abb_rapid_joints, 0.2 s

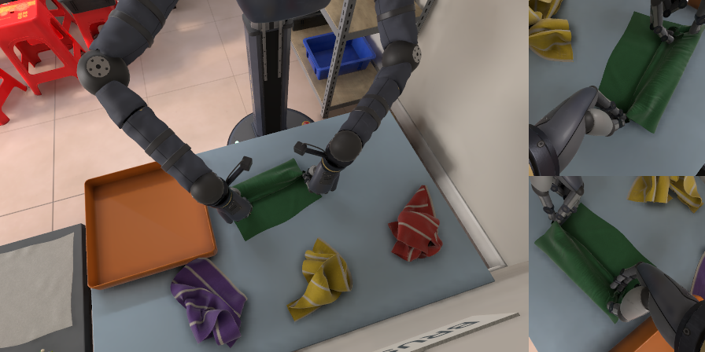R joints 69 48 -103 79 98 -55 5, 468 -265 31, -62 0 -79, 71 43 -56, 26, tips 15 26 124, 24 66 125, 6 68 125, -10 40 64, -22 40 57. L joints 44 7 -63 70 52 -81 34, 460 -43 25, -62 0 -79, -73 37 57, 0, tips 16 -40 125, 25 -48 125, 7 -49 126, -10 -43 56, -22 -42 51. Torso joints 766. Base. Camera 829 -262 847, -44 10 -89, 28 96 -3
T_ROB_R: MoveAbsJ [69.2,48.1,-102.8,78.5,98.1,-55.5,4.9], vmax, fine, tool0;
T_ROB_R: g_MoveTo 25.6;
T_ROB_R: Set_thumb [14.7,26.5,124.0];
T_ROB_R: Set_index [24.2,66.3,125.0];
T_ROB_R: Set_middle [6.5,67.8,124.8];
T_ROB_R: Set_ring [-10.1,40.0,64.0];
T_ROB_R: Set_little [-21.7,40.2,56.7];
T_ROB_L: MoveAbsJ [44.3,6.7,-63.1,69.8,51.6,-80.7,34.3], vmax, fine, tool0;
T_ROB_L: g_MoveTo 0.0;
T_ROB_L: Set_thumb [15.6,-40.5,124.8];
T_ROB_L: Set_index [25.0,-48.4,125.1];
T_ROB_L: Set_middle [7.2,-48.7,126.4];
T_ROB_L: Set_ring [-10.0,-42.9,55.9];
T_ROB_L: Set_little [-22.1,-42.1,50.7];
Set_torso [765.5];
Set_base [0.0,0.0,0.0];

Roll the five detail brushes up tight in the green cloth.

T_ROB_R: MoveAbsJ [69.1,48.1,-102.8,78.6,98.0,-55.4,4.8], vmax, fine, tool0;
T_ROB_R: g_MoveTo 28.0;
T_ROB_R: Set_thumb [14.7,25.5,124.0];
T_ROB_R: Set_index [23.2,68.4,125.1];
T_ROB_R: Set_middle [5.8,68.4,125.0];
T_ROB_R: Set_ring [-10.2,40.5,66.0];
T_ROB_R: Set_little [-21.3,39.9,58.8];
T_ROB_L: Set_thumb [16.0,-53.0,119.9];
T_ROB_L: Set_index [22.3,-42.0,123.0];
T_ROB_L: Set_middle [5.7,-41.2,122.3];
T_ROB_L: Set_ring [-9.7,-43.2,55.6];
T_ROB_L: Set_little [-21.7,-42.1,50.6];
